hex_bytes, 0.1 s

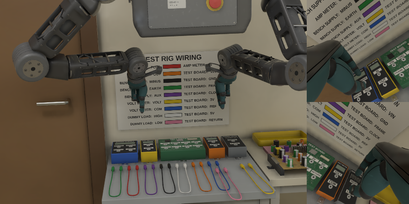R 243 393 1589, 0 100 0, -4 0 100, 13, tips 15 27 124, 15 66 125, 6 44 74, -10 40 66. L -59 393 1574, 0 100 0, 4 0 -100, 6, tips 15 -31 125, 15 -61 125, 6 -44 74, -10 -40 66. Base. Camera 610, -1 23 97, 100 4 0

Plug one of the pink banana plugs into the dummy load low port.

7FA763801800800800DD28008008008008008008008008008008008008A18548338018008C6ED5800800800800800800800800800800800800800800800
